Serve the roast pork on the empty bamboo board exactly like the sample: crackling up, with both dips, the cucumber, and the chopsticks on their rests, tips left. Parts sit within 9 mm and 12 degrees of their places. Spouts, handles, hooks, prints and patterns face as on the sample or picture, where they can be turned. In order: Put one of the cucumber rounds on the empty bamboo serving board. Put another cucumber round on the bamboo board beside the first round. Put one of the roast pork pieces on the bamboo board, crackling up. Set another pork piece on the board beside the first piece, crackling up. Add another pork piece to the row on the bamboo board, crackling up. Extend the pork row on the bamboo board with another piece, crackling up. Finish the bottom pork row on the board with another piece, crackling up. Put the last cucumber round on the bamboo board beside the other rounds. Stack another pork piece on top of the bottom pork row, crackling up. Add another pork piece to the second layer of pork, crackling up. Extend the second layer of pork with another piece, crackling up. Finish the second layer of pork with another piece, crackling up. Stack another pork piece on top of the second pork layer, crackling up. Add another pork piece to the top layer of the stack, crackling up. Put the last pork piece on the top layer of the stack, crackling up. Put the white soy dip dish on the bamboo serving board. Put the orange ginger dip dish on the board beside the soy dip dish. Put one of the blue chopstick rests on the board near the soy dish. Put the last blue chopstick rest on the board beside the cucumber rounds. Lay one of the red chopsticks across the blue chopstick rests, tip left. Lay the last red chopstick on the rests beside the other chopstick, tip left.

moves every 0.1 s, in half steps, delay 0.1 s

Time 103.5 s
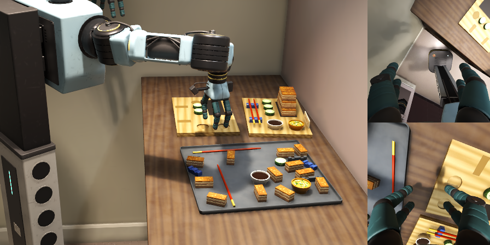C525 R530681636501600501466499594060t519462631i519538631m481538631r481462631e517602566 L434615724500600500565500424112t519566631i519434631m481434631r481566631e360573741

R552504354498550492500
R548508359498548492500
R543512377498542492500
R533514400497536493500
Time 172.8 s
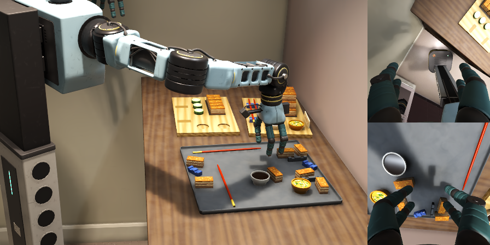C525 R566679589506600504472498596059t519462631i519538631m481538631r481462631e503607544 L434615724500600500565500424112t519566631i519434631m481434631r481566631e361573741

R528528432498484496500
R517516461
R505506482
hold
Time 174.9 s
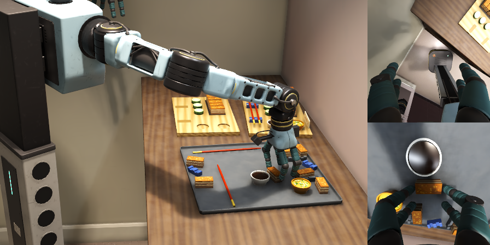C525 R572690578508600503462500593051t519467631i519534631m481534631r481466631e503608544 L434615724500600500565500424112t519566631i519434631m481434631r481566631e361573741

Rt500501500i500498500m500499500r500502500
Rt500504499i500493499m500494499r500506499
Rt500505499i500491499m500493499r500507499
Rt500507499i500490499m500492499r500508499
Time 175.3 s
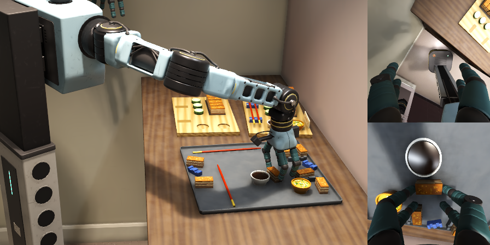C525 R572691578509600503463500593046t519469631i519532631m481530631r481470631e503608544 L434615724500600500565500424112t519566631i519434631m481434631r481566631e361573741

R497496501i500490498m500494499r500506499
R497490501t500507499m500496499r500504499
R496474502t500506499
R494458506500504500500t500505499i500492498m500501500r500499500
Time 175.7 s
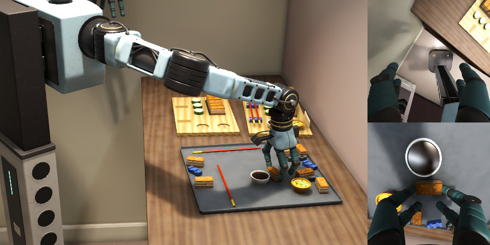C525 R572690578509600503463500593043t519470631i519530631m481522630r481478630e503608544 L434615724500600500565500424112t519566631i519434631m481434631r481566631e361573741

R489438524500512500500t500504500i500494499m500502501r500498501
R479426546500524500500i500495499m500503501r500497501
R467422579500542500500t500503500m500503501r500497501
R458428607500556500500
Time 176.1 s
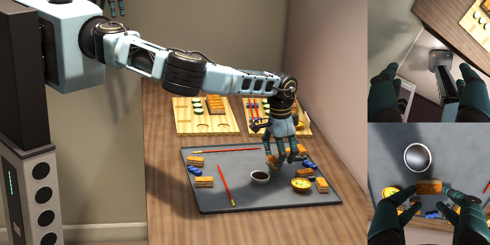C525 R570681581509600503469500595044t519470631i519530631m481523630r481477630e501608543 L434615724500600500564500424112t519566631i519434631m481434631r481566631e361573741

R451444628500566500500i500496499m500502500r500498500
R446462639502572501500
R442480644502576501500i500495499
R441492643502576501500t500504499i500493499m500499500r500501500e557486577 Le500500500
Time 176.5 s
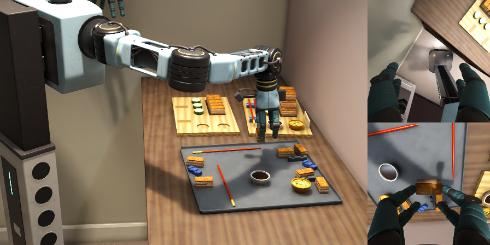C525 R562670602510600499506500600045t519470631i519531631m481525630r481475630e505606547 L434615724500600500565500424112t519566631i519434631m481434631r481566631e361573741

R441496643502576501500t500506499i500491499m500496500r500503500
R441496643502576501500i500490498m500496499r500504499
R442498644502576501500i500490499
R442500644502576501500t500505499i500492499m500499500r500501500
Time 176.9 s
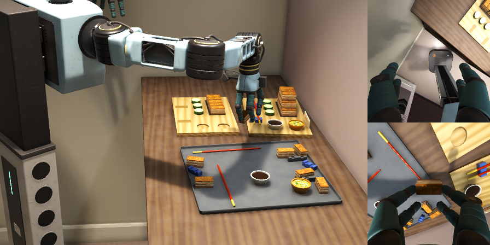C525 R553669628508600495551500586044t519471631i519531631m481523630r481477630e515604562 L434615724500600500564500424112t519566631i519434631m481434631r481566631e361573741

R442500644502576501500t500504499i500494499m500502500r500498500
R441500643503576499500t500503500i500495500m500504501r500496501e523496631
R442502641503574499500t500502500i500496500m500504501e512498633
R445504634503572499500e501500628
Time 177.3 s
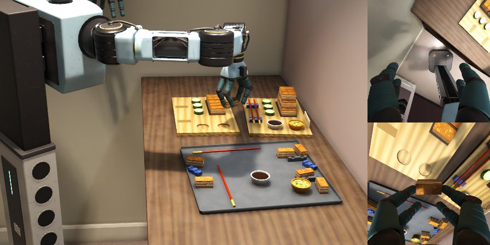C525 R543669653505600492585501553044t519470631i519531631m481523630r481476630e522604584 L434615725500600500564500424112t519566631i519434631m481434631r481566631e361573741

R451510617503562499500t500503499i500495499m500501500r500499500e492506613
R461512594503550499500t500504499i500493499m500499500r500501500
R475510560503534499500
R486506532503520499500t500505499i500491498m500497499r500503499
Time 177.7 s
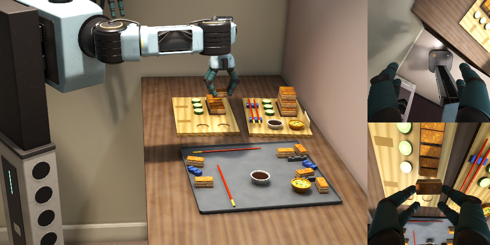C525 R534671675501600491599500516045t519470631i519531631m481526631r481474630e522604605 L434615725500600500564500424112t519566631i519434631m481434631r481566631e360573741

R492504512m500497499r500503499
hold
Ri500493499m500499500r500501500
Rm500501500r500499500
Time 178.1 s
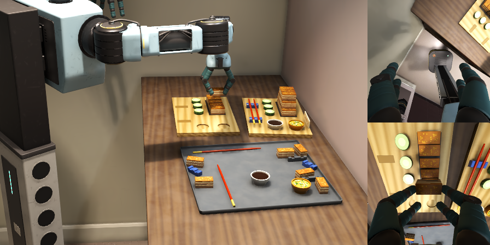C525 R532672680501600492600500507044t519470631i519530631m481523630r481477630e521605609 L434615725500600500564500424112t519566631i519434631m481434631r481566631e360573741

Rt500504499
Ri500494499
R499498497
R501498496i500493498
Rt500505499i500492498m500499500r500501500
R501498496i500491498m500498500r500502500
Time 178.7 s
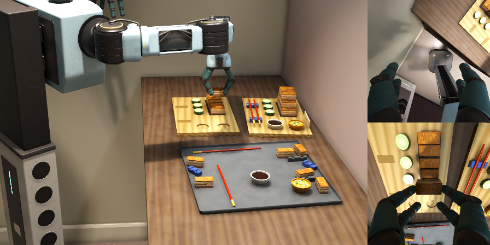C525 R532672679501600492600500508044t519470631i519531631m481524630r481476630e521605609 L434615725500600500565500424112t519566631i519434631m481434631r481566631e360573741

hold
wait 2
R499508497t500504500i500493499m500501500r500499500
R499520497m500502501r500498501
R499532497t500503500i500494500m500503501r500497501
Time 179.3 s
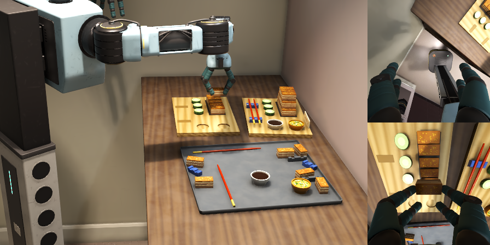C525 R533672679501600492600500508044t519470631i519530631m481522630r481478630e521605609 L434615725500600500564500424112t519566631i519434631m481434631r481566631e360573741

R498538499
R498538499i500495499m500502500r500498500
R498532499i500495499m500502500r500498500
R499522497
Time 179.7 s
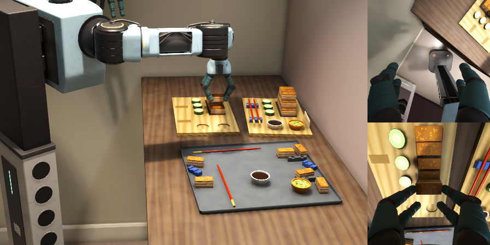C525 R533679679501600492600500508044t519470631i519531631m481525631r481475631e521608609 L434615725500600500564500424112t519566631i519434631m481434631r481566631e360573741

R499512497t500502500i500496500
R499504497t500501500i500499500m500499500r500501500
Rt500499500i500501500m500501500r500499500
Rt500497500i500503500m500503500r500497500
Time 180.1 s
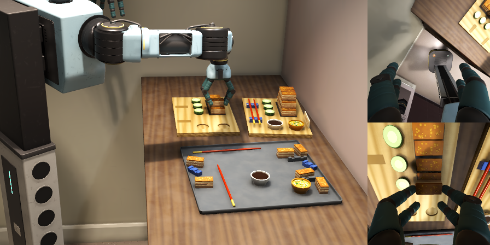C525 R533682679501600492600500508045t519470631i519531631m481526631r481474631e520610610 L434615725500600500564500424112t519566631i519434631m481434631r481566631e360573741

Rt500495500i500505500m500505500r500495500
Rt500492500i500508500m500511501r500489501
Rt500495500i500505500
Ri500502500
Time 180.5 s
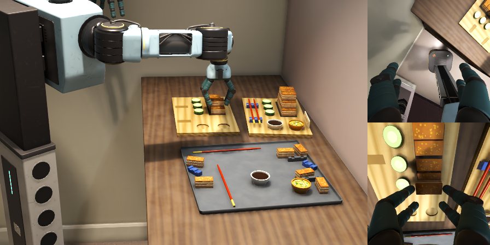C525 R533682679501600492600500508054t519465631i519536631m481530631r481470631e520610610 L434615725500600500565500424112t519566631i519434631m481434631r481566631e360573741

Rm500504500
hold
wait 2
R498496499
R499490497
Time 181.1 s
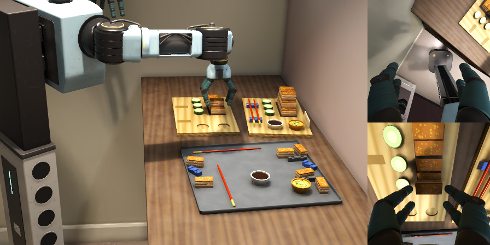C525 R533682679501600492600500508059t519462631i519538631m481538631r481463631e520609610 L434615725500600500564500424112t519566631i519434631m481434631r481566631e360573741

R499476494
R501460491497498501500r500499500
R511444476
R521436458493496500500e506466473 Le503500499
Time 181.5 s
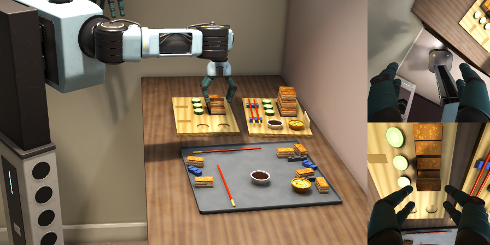C525 R533678679501600492600500508059t519462631i519538631m481538631r481463631e521608609 L434615725500600500564500424112t519566631i519434631m481434631r481566631e360573741

R538438429489494498500e508464452
R552450405484492499500e507474442
R563468383482492498500e507484432
R568484372479490498500e503492430
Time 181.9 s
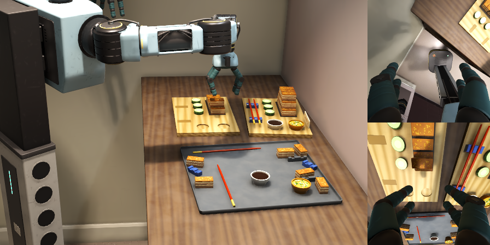C525 R539667668502599486599499511059t519462631i519538631m481538631r481463631e522602601 L434615725500600500564500424112t519566631i519434631m481434631r481566631e360573741

R571494367479490498500e501496431
R571498367479490498500e497498433
R570498366479490496500e494498436
R570500366479490496500e493498442
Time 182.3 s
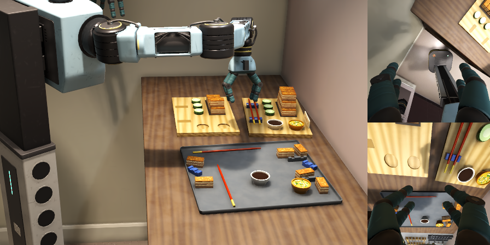C525 R552665645504597476598500517059t519462631i519538631m481538631r481463631e522601588 L434615725500600500565500424112t519566631i519434631m481434631r481566631e360573741

R570500366479490496500
R570502366479490496500
R571506365477490494500
R571514365478490493500
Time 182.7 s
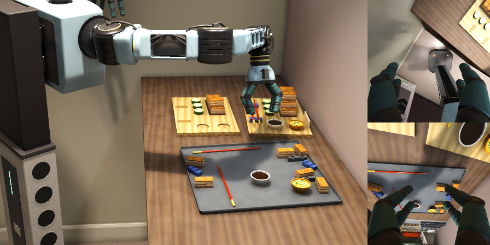C525 R564665622508593465597500523059t519462631i519538631m481538631r481462631e521601576 L434615724500600500564500424112t519566631i519434631m481434631r481566631e360573741

R570528366478490493500
R570542366480490494500e491510474
R569556371480490494500
R566560376481490492500
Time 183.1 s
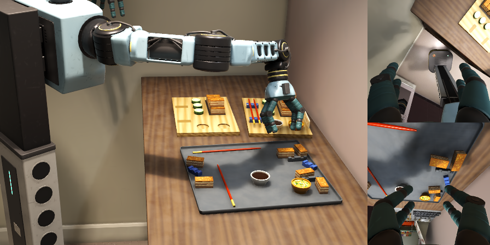C525 R577670598513588454596501529059t519462631i519538631m481538631r481462631e518604569 L434615724500600500565500424112t519566631i519434631m481434631r481566631e360573741

R556556391483490493500
R544546412486492493500
R529530442
R514516468495496497500
